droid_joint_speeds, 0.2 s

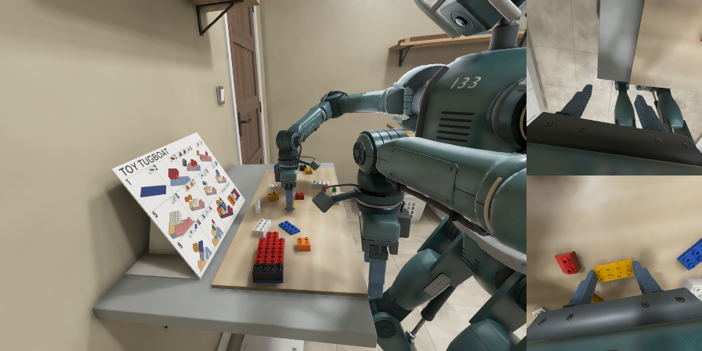R joints 86 52 -103 107 -98 75 -121, 434 -233 28, 1 0 -100, 5 100 0, 63. L joints 85 58 -93 138 -97 88 -112, 302 192 92, 0 1 -100, -21 -98 -1, 76. Torso joints 377. Base. Camera 437 571 401, 9 -94 -32, -99 -7 -7

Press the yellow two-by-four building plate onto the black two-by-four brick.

[0.15, -0.32, 0.19, -0.05, 0.23, 0.28, 0.78, 0.53, 0.00, 0.00, 0.00, 0.00, 0.00, 0.00, 0.00, 0.31, 0.000, 0.000, 0.000, 0.00]
